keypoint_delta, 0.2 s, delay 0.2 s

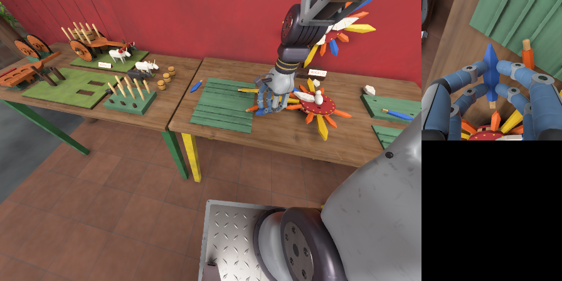R 217 371 406, 0 100 1, -31 -1 95, 12, tips 18 -14 145, 18 15 145, -18 13 146, -18 -14 146. Base. Camera 1299, 0 83 56, 100 0 0

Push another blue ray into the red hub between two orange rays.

R598514489500501514500501487t500521489i500470483m500469481r500532481 B500500500
